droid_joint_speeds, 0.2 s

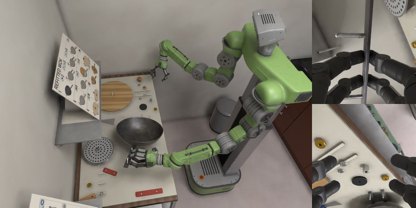R joints 46 -4 67 48 87 -150 -119, 455 -440 141, 23 32 -92, -82 58 0, 66, tips 18 -41 142, 18 41 143, -18 41 142, -18 -41 143. L joints 13 -11 52 56 73 -37 -78, 726 219 210, 95 -28 -13, 1 43 -90, 0, tips 18 8 146, 18 -5 144, -18 -6 144, -18 7 146. Torso joints 741. Base. Camera 695 754 1327, -12 -62 -78, -99 16 2

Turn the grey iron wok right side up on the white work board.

[0.00, -0.01, 0.00, 0.00, 0.00, 0.00, 0.00, 0.47, 0.000, 0.000, 0.000, 0.000, 0.000, 0.000, 0.000, 0.000, 0.000, 0.000, 0.000, 0.000, 0.17, 0.38, -0.44, -0.33, 0.44, -0.09, -0.05, 1.00, 0.000, 0.000, 0.000, 0.000, 0.000, 0.000, 0.000, 0.000, 0.000, 0.000, 0.000, 0.000, 0.000, 0.000, 0.000, 0.00]
